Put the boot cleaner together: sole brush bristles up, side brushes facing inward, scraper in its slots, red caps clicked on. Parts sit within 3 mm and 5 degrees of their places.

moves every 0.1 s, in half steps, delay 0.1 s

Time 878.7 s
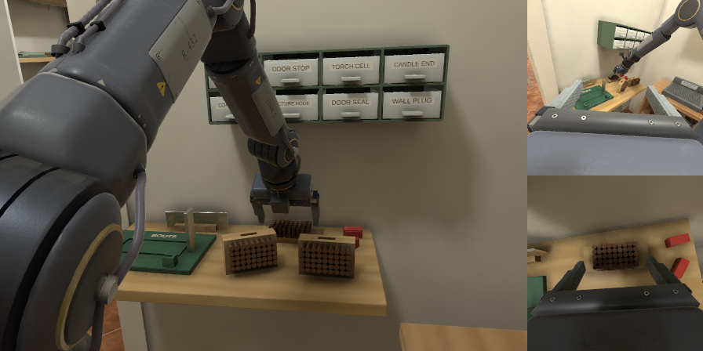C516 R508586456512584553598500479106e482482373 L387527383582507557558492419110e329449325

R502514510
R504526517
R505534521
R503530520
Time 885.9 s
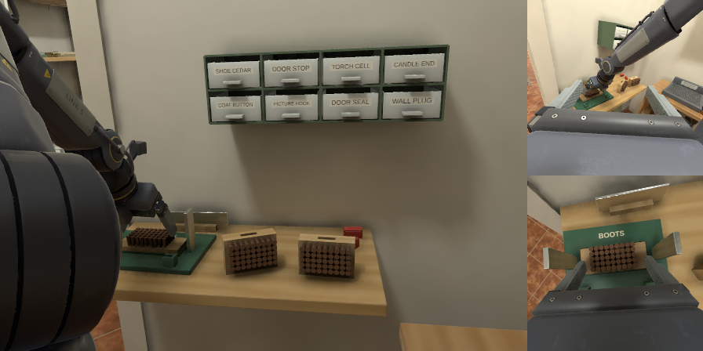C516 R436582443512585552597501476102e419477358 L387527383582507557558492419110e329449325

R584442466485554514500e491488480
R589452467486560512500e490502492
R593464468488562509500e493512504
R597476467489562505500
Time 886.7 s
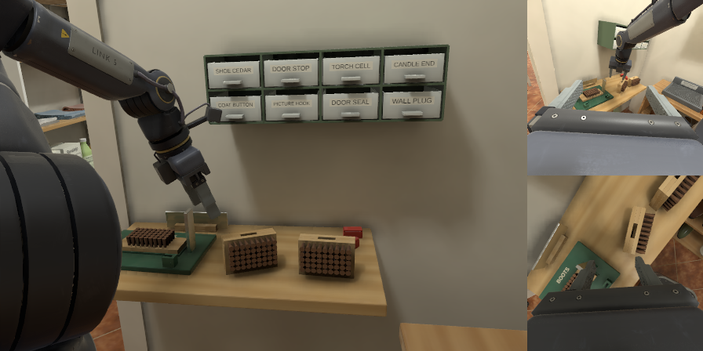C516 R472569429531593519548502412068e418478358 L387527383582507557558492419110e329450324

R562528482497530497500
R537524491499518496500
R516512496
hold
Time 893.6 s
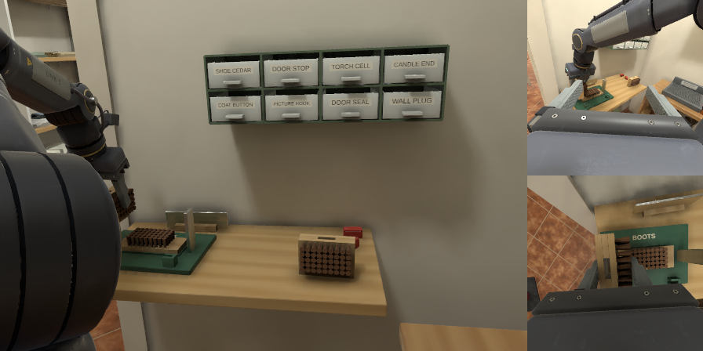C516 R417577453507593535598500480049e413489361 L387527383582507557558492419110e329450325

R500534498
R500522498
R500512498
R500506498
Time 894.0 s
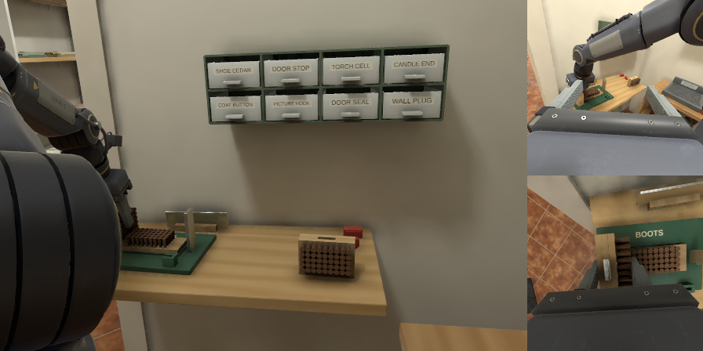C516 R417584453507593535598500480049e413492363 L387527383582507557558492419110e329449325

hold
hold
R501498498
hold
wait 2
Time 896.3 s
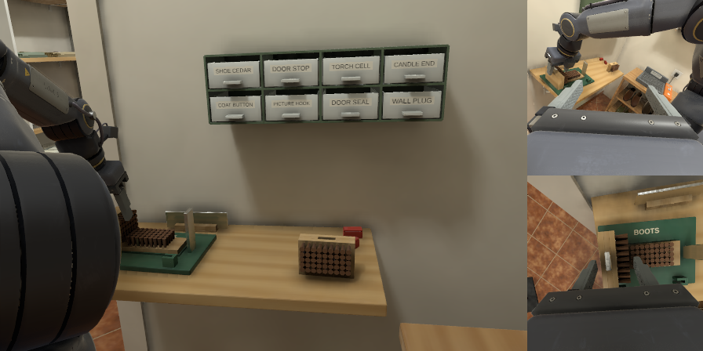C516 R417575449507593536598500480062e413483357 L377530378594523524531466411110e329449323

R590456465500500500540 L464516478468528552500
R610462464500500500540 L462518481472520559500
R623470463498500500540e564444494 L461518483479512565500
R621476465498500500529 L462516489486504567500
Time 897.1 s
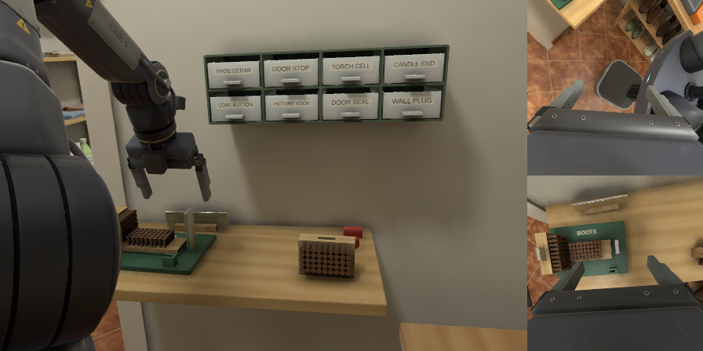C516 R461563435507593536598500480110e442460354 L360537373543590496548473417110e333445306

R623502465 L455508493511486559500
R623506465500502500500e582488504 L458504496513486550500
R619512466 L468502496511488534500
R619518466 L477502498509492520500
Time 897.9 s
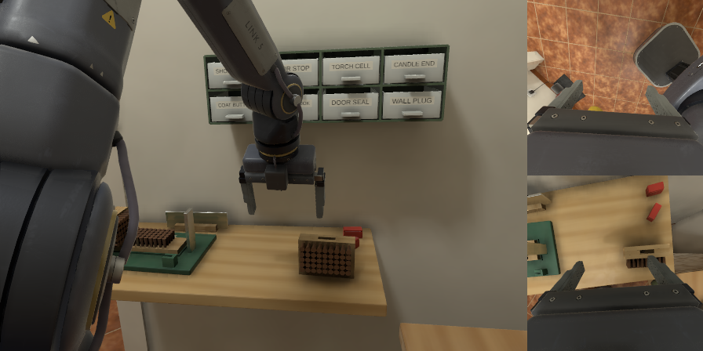C516 R512570421507593535598500479110e479459354 L349539372498600509564508423110e332445299

R561526487500502500500
R535520493
R514510499 L498498499
hold
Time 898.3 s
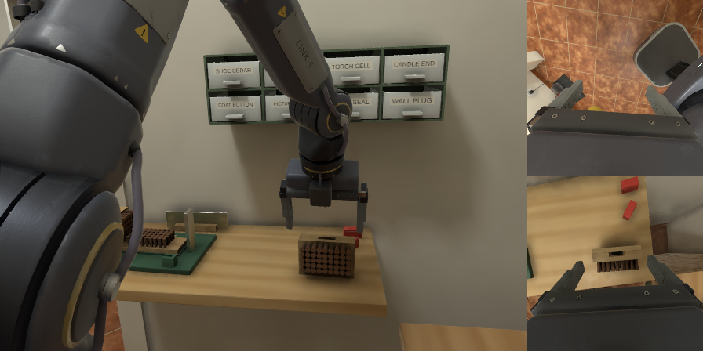C516 R523575419507593535598501479110e486463356 L349539372498600509564508423110e332445299

R498500499
hold
hold
hold
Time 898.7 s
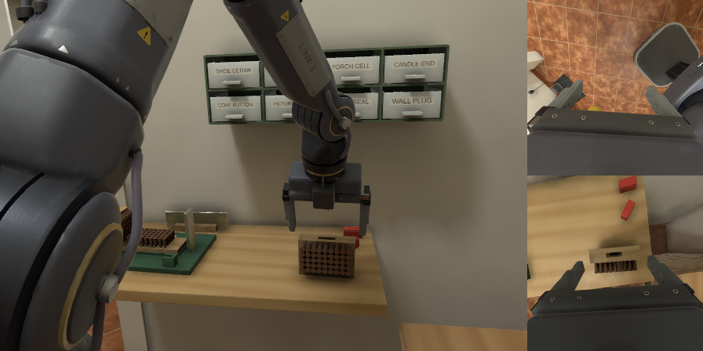C516 R523575419507593535598500479110e486463356 L349538372498600509564508423110e332445299

R498498499
L499498496
hold
hold
hold
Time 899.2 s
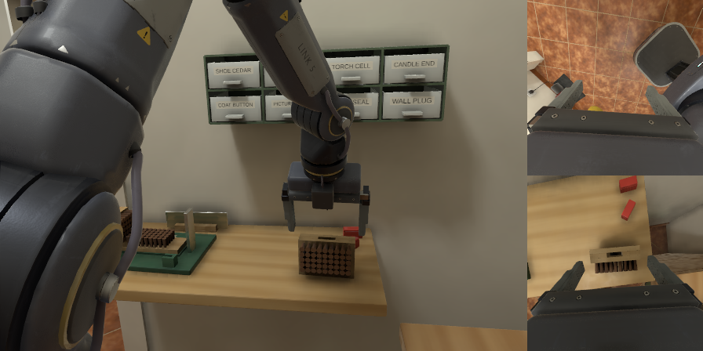C516 R523575419507593535598500479110e486463356 L349538372498600509564508423110e332445299

R500508502
R500522508
R502542516
R505556519e511542536
R504548517
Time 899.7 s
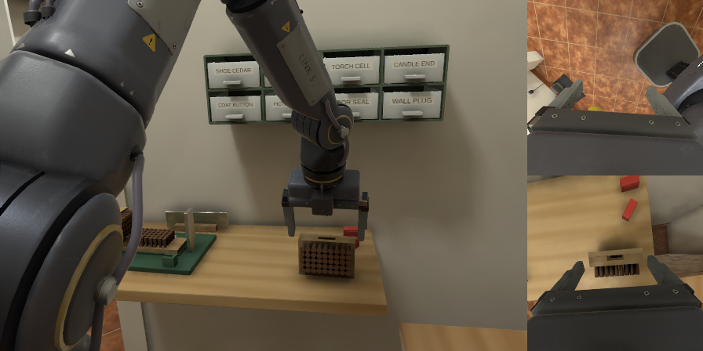C516 R523580421507593535598500479110e487466359 L349538372499600509564508423110e332445299

R502532510
R501514504
hold
hold
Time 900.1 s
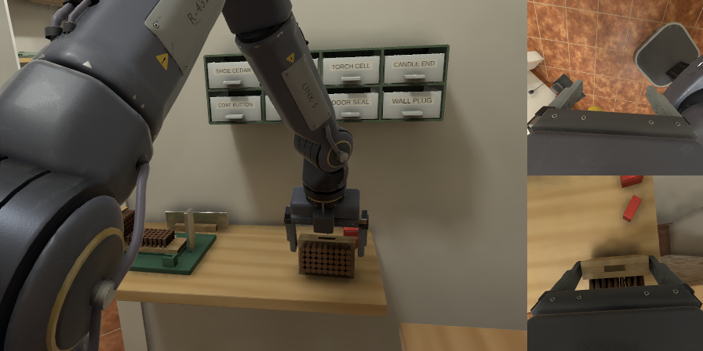C516 R524588423507593535598500479110e489472364 L349538372498600509564508423110e332445299

R500498498502500500475
hold
R500498498
hold
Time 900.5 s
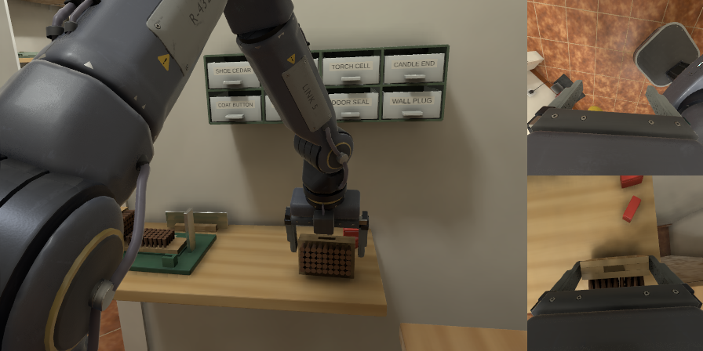C516 R524588423508593536598500479110e490472363 L349538372498600509564508423110e332445299

hold
hold
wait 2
R498486499500502500500
R491472498500506500500
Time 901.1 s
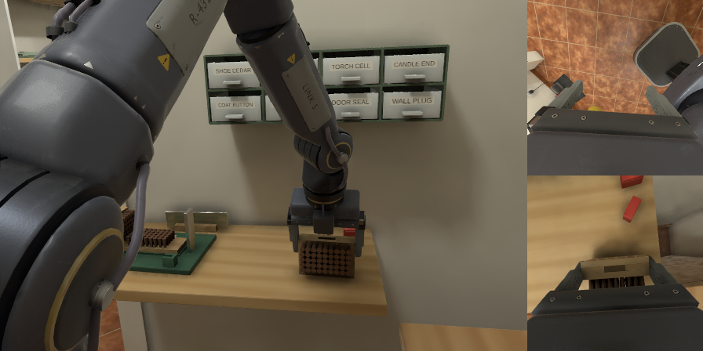C516 R524587423508593536598500478100e489472363 L349538372498600509564508423110e332445299

R467458498500516498500
R439454497500528498500
R417450498500542500500
R407452499500552500500
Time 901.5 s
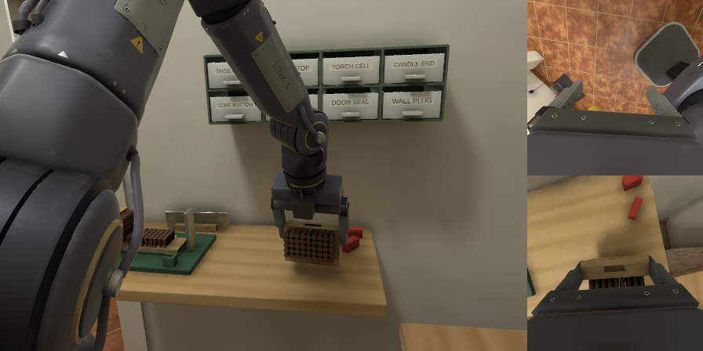C516 R516580423513593534593500464100e479467363 L349538372498600509564508423110e332445299

R407456499500556500500
R408458503500558500500
R410458504500562500500e328546490
R413458508500562500500e344560486
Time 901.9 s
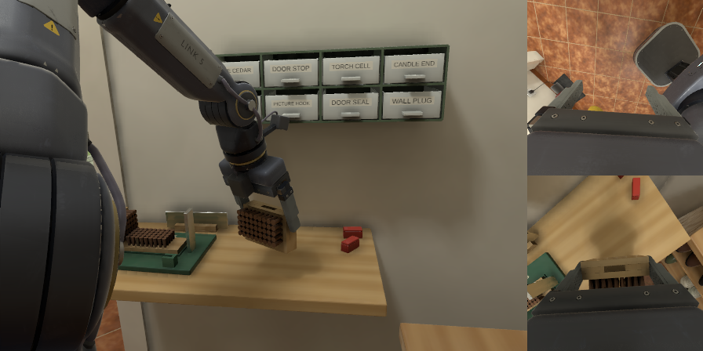C516 R497571424525593526572500431100e446466362 L349538372498600509564508423110e332445299

R413458508500562500500
R414460509500562500500
R413464514500560500500
R414466520500558500500
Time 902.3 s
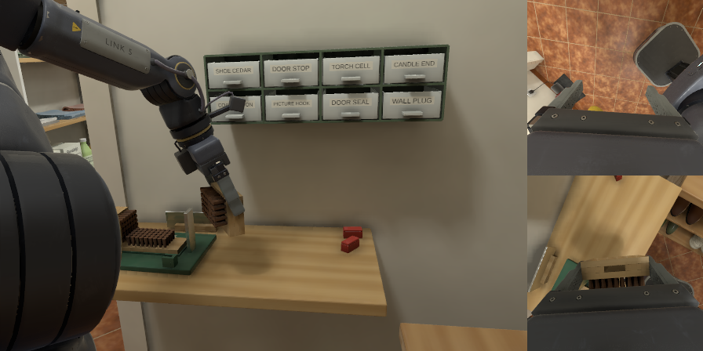C516 R476562426535593511530500405100e415482358 L349538372498600509564508423110e332445299

R421470537502556500500
R425476554502556500500
R445490568500548500500
R466504570500538502500
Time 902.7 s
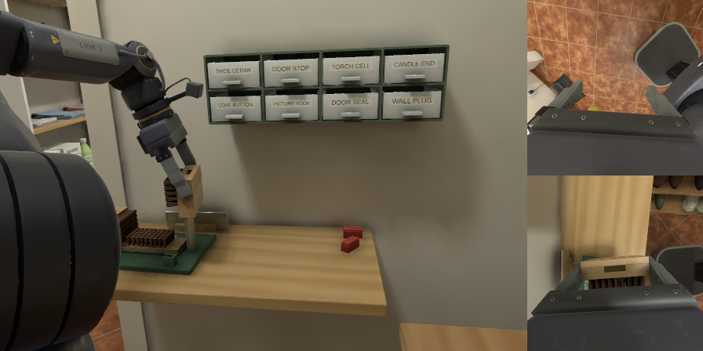C516 R461557435537593498496500400100e412490361 L349538372499600509564508423110e332445299

R488516549500524502500
R497520521500512502500
R501514506
hold
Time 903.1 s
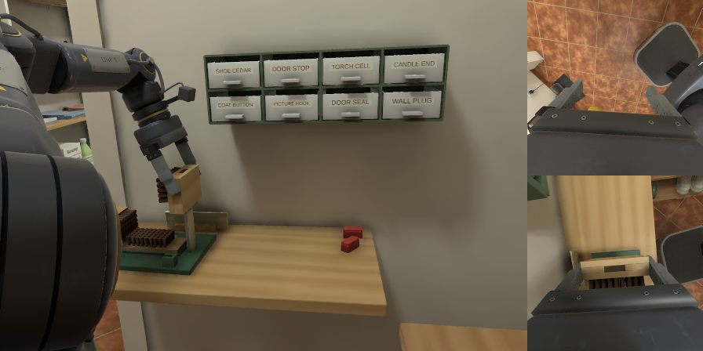C516 R458560443536593492481499402100e420499371 L349538372499600509564508423110e332445298

hold
hold
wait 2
R504496499
hold
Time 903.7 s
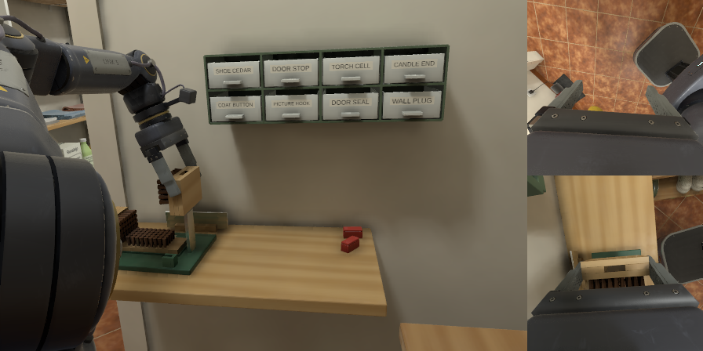C516 R458561444536593493481500402100e420499372 L349538372499600509564507423110e332445298

hold
R501498498
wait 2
R501502498502502500500
R501506496
R501510496
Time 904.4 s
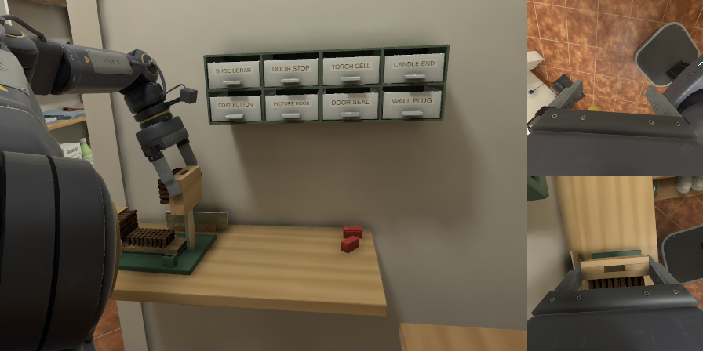C516 R459561444536593493481500402100e420499372 L349538372499600509564508423110e332445298

R501510498
R503512497e497514503
R501512498
R501508498
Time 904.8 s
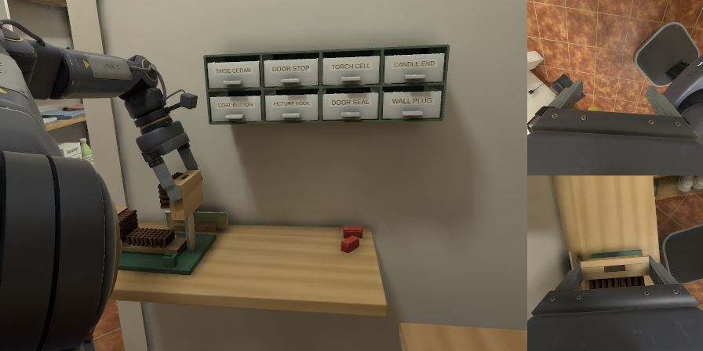C516 R459564444536593493480500402100e419501372 L349538372499600509564508423110e332445299

hold
hold
hold
R501510498
R501528498
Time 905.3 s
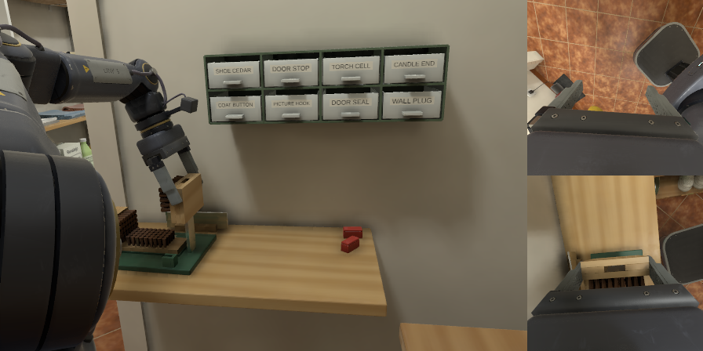C516 R459565444536593493480500402100e419502372 L349538372499600509564507423110e332445299

R503554497
R503570497
R503568497
R503554497
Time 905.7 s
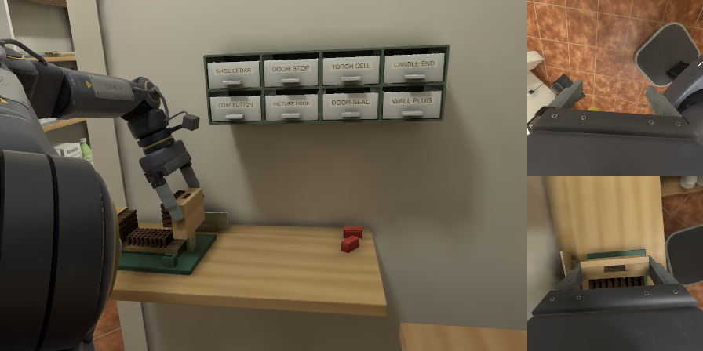C516 R459575444536593493480500402100e419506373 L349538372499600509564507423110e332445299

R503536497
R503524497
R503514497
R503508497
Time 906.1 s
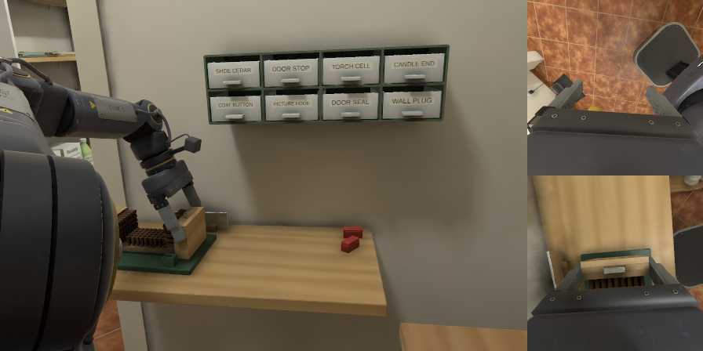C516 R459584444536593493480500402100e419511374 L349538372499600509564507423110e332445298

hold
hold
R501498498
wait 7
R501498498500500500510
hold
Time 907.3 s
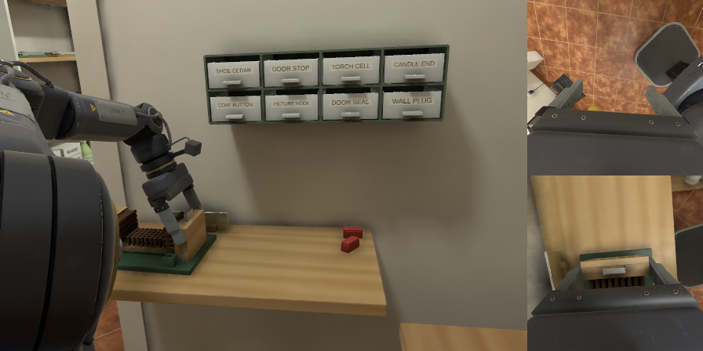C516 R459585443536593493480500402100e419511374 L349538372499600509564507423110e332445299

hold
hold
hold
R500494500
R498486500
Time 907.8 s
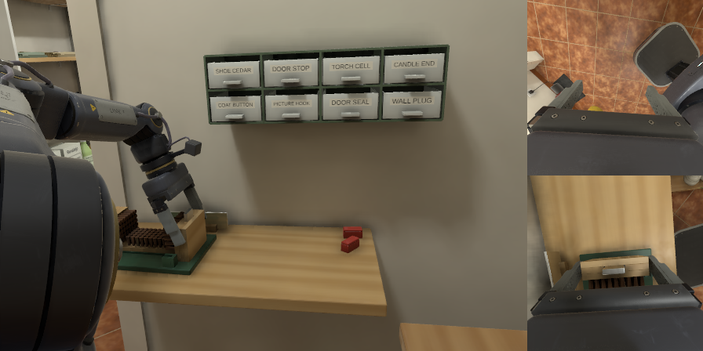C516 R459585443536593493480500402110e419511374 L349538372499600509564508423110e332445299

R494474500
R488464501
R482454502
R479448507502500501460
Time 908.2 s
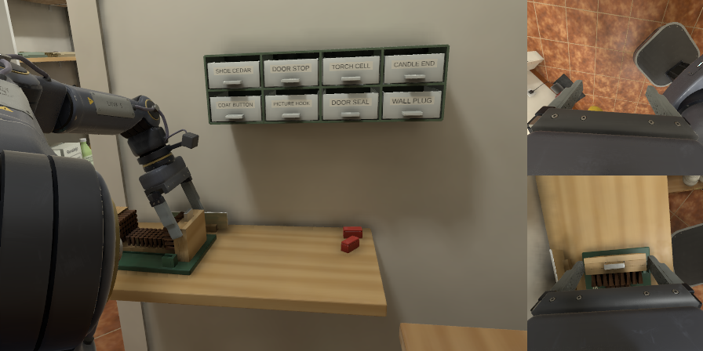C516 R457580444536593493480500402110e418509373 L349538372499600509564508423110e332445299

R475446523508498506460
R474452544514496513460
R479472563519494518500
R486496576524492521460
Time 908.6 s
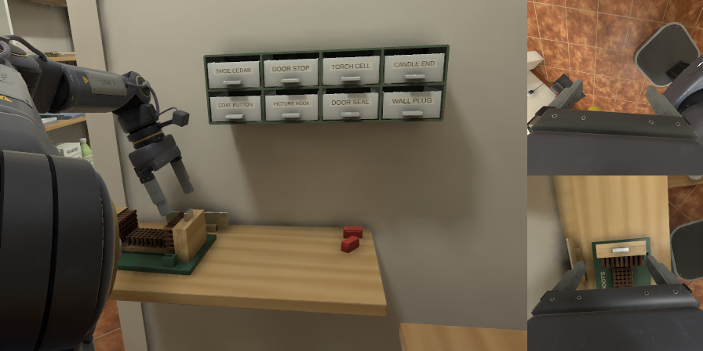C516 R451569451531595500482506402091e423503374 L349538372499600509564508423110e332445299

R492520581526492522460
R498540575528492522471e535526524
R504554565528492522500e527526518
R508556549525492518500e521524517
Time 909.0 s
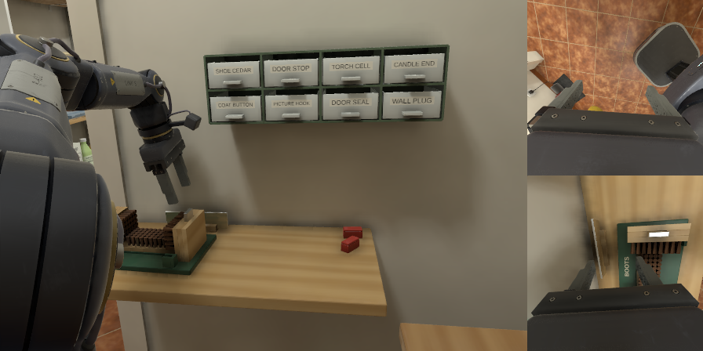C516 R450573465518597516485519403064e429506378 L349538372499600509564508423110e332445299

R515550533518494516500
R519542518513496511500
R518526506510498506500
R516514498507498502500
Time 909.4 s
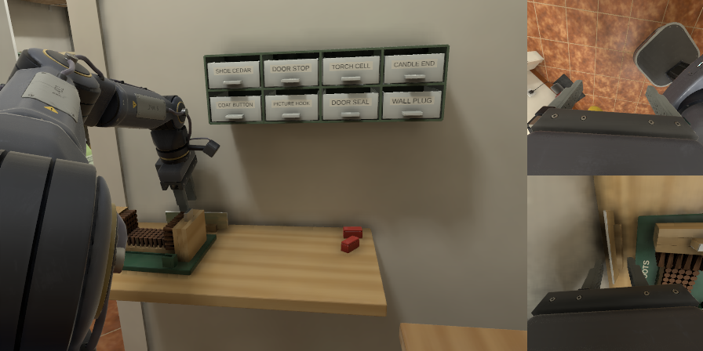C516 R453584473506595530486531406041e433509381 L349538372499600509564508423110e332445298

hold
hold
hold
R502500500
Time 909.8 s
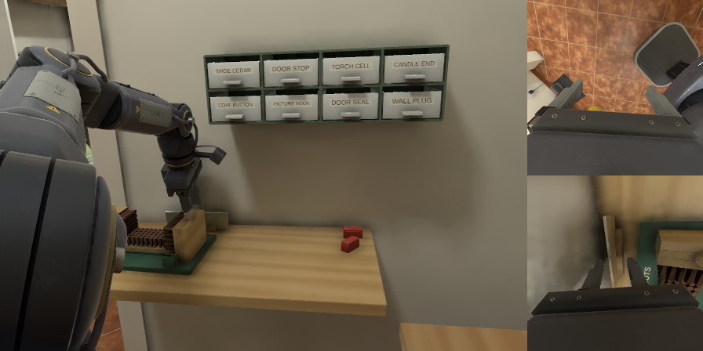C516 R454585473505594533487533406041e433509380 L349538372499600509564508423110e332445299

R502510501
R503522505
R502528508
R502524508500500502500
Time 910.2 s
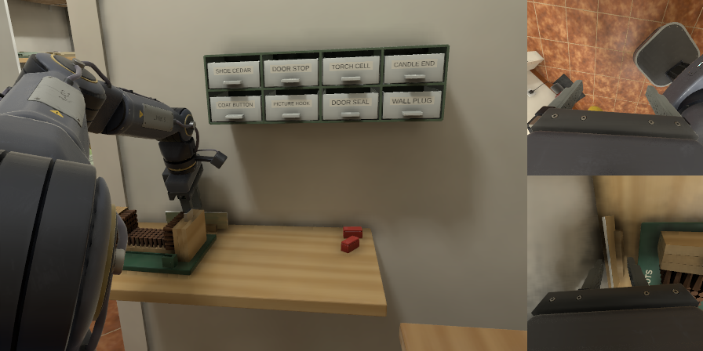C516 R454589474505594532487533406041e435512382 L349538372499600509564508423110e332445299

R501514504
hold
hold
R501498498500500500460
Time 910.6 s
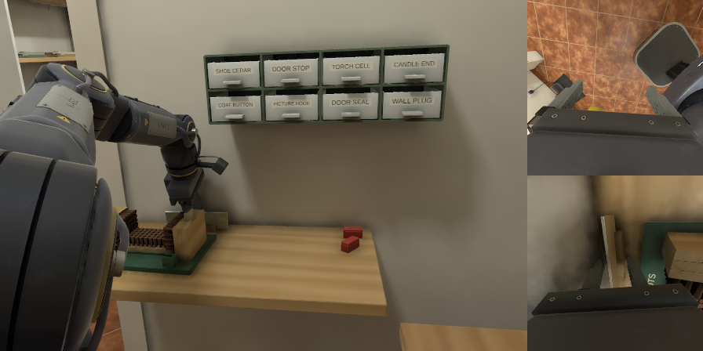C516 R454591475504595532487533406041e436514382 L349538372499600509564508423110e332445298

hold
hold
hold
hold
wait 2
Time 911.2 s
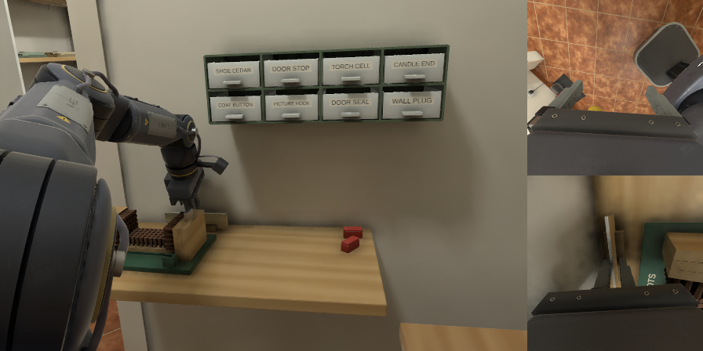C516 R454591475504594532487533406005e436514382 L349538372499600509564508423110e332445299

hold
hold
hold
R500488494
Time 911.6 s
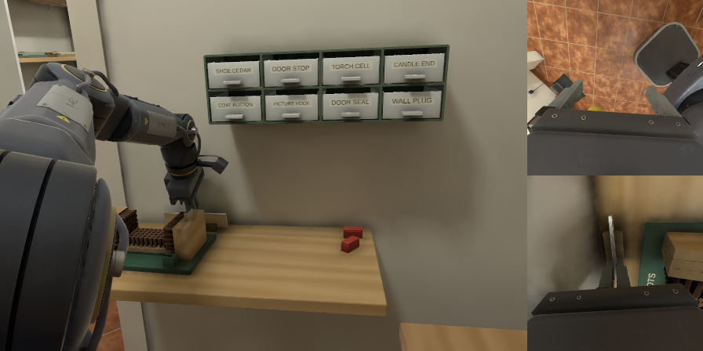C516 R454591475504595532487533406004e436514382 L349538372499600509564508423110e332445299

R501472487
R497442478
R491416465498500500500e466438473
R482402445490502501500
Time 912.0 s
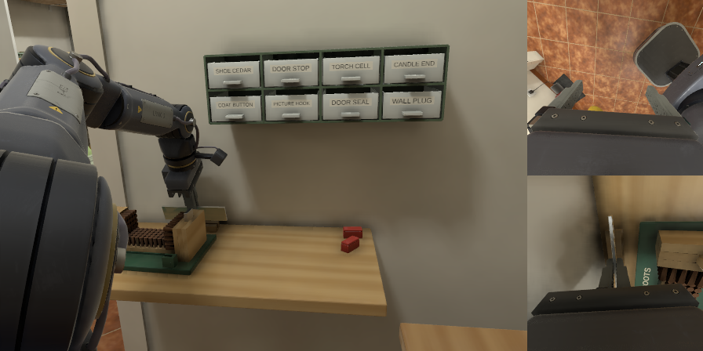C516 R454583472504595532487533406004e434508381 L349538372499600509564507423110e332445298

R473402426482504502500
R461416411478504503500
R454432400474504504500
R446460392472504505500
